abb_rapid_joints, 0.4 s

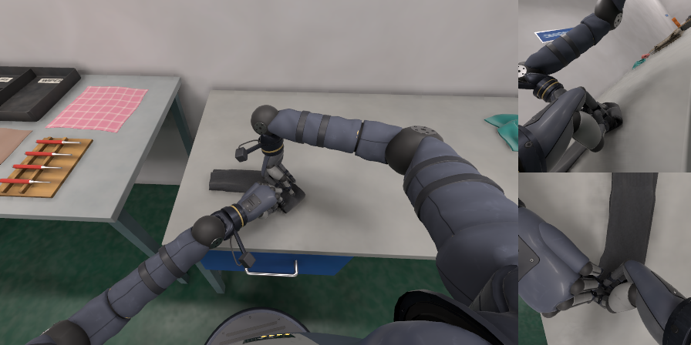R joints 69 28 -84 83 77 -101 18, 454 -170 829, -65 -50 -57, 45 35 -82, 3, tips 15 34 125, 21 53 126, 4 52 125, -13 47 122, -28 49 109. L joints 20 20 -60 105 33 -18 -6, 425 -141 826, 30 -60 -74, -33 66 -67, 0, tips 21 -44 80, 17 -49 125, 6 -43 74, -10 -40 66, -22 -38 60. Torso joints 670. Base. Head -12 52. Camera 124 -16 1374, 60 -13 -79, -21 -98 0
T_ROB_R: MoveAbsJ [68.8,28.1,-83.5,83.4,77.4,-101.5,18.0], vmax, fine, tool0;
T_ROB_R: g_MoveTo 3.2;
T_ROB_R: Set_thumb [15.1,34.3,125.2];
T_ROB_R: Set_index [21.5,52.6,126.1];
T_ROB_R: Set_middle [3.8,52.4,125.1];
T_ROB_R: Set_ring [-12.8,47.2,122.1];
T_ROB_R: Set_little [-27.6,49.1,109.2];
T_ROB_L: MoveAbsJ [20.5,19.7,-59.7,104.8,33.5,-18.4,-5.6], vmax, fine, tool0;
T_ROB_L: g_MoveTo 0.0;
T_ROB_L: Set_thumb [21.3,-44.3,80.3];
T_ROB_L: Set_index [17.0,-49.0,124.9];
T_ROB_L: Set_middle [5.9,-43.4,74.2];
T_ROB_L: Set_ring [-10.1,-40.1,66.1];
T_ROB_L: Set_little [-22.0,-38.5,59.5];
Set_torso [669.9];
Set_base [0.0,0.0,0.0];
Set_head [-12.0,51.9];

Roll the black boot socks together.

T_ROB_R: MoveAbsJ [69.3,28.0,-83.1,83.7,77.9,-102.3,18.3], vmax, fine, tool0;
T_ROB_R: g_MoveTo 25.4;
T_ROB_R: Set_thumb [15.2,25.3,124.3];
T_ROB_R: Set_index [20.9,68.5,125.2];
T_ROB_R: Set_middle [4.5,68.2,125.0];
T_ROB_R: Set_ring [-12.8,66.6,122.0];
T_ROB_R: Set_little [-28.2,69.1,109.3];
T_ROB_L: MoveAbsJ [20.5,19.6,-59.8,104.7,33.5,-18.4,-5.6], vmax, fine, tool0;
T_ROB_L: Set_thumb [21.3,-44.9,80.5];
T_ROB_L: Set_index [17.0,-46.9,123.9];
T_ROB_L: Set_middle [5.8,-43.4,74.1];
T_ROB_L: Set_ring [-10.0,-40.1,66.0];
T_ROB_L: Set_little [-22.6,-38.2,60.1];
Set_head [-11.9,51.9];
